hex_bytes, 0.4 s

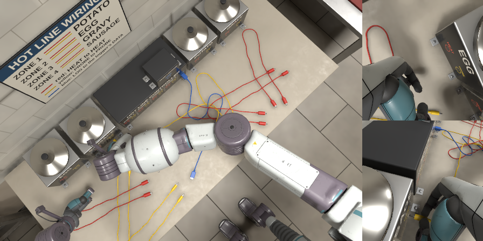R -296 1221 112, -45 89 6, 74 34 58, 0, tips 24 45 133, 27 70 136, 8 56 78. L -379 1176 -79, 55 45 71, 40 -88 25, 14, tips 24 -34 133, 26 -83 135, 8 -54 93. Base. Camera 1260, -2 98 17, 100 2 0

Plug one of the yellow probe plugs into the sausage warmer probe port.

87D7F682D7FC7F7804FFF80C8147FD8067F2801800800800800800800800800800E2B800800800800800800800800800800800800
